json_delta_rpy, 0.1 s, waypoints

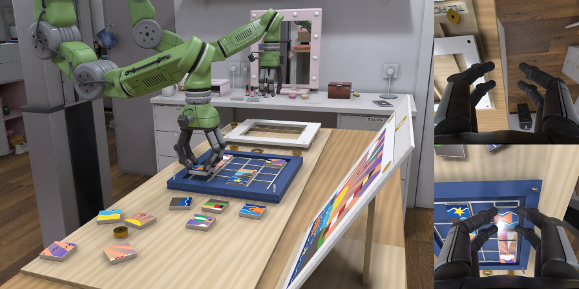R 485 -245 60, 0 0 -100, -100 1 0, 28, tips 18 -21 146, 18 22 146, -18 22 146, -18 -24 147. L 485 425 124, 0 0 -100, 10 100 0, 39, tips 18 27 147, 18 -28 146, -18 -28 146, -18 28 147. Base. Camera 884 -1132 400, -36 89 -29, 93 36 -3

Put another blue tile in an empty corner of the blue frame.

{"right": {"position": {"x": -0.3, "y": -0.4, "z": -0.7}, "rotation": {"roll": 0.2, "pitch": -0.1, "yaw": 0.4}, "grip": 0.11, "thumb": {"thumb_x": 0.0, "thumb_y": 11.0, "thumb_z": -4.0}, "index": {"index_x": 0.0, "index_y": -18.0, "index_z": -7.0}, "middle": {"middle_x": 0.0, "middle_y": -18.0, "middle_z": -7.0}, "ring": {"ring_x": 0.0, "ring_y": 19.0, "ring_z": -6.0}}, "left": {"position": {"x": 0.1, "y": 0.6, "z": -0.2}, "thumb": {"thumb_x": 0.0, "thumb_y": 1.3, "thumb_z": 0.5}, "index": {"index_x": 0.0, "index_y": -1.0, "index_z": 0.6}, "middle": {"middle_x": 0.0, "middle_y": -0.1, "middle_z": -0.2}, "ring": {"ring_x": 0.0, "ring_y": 0.1, "ring_z": 0.0}}, "base": {"forward": -0.2, "left": -0.1, "turn_left": 0.0}}
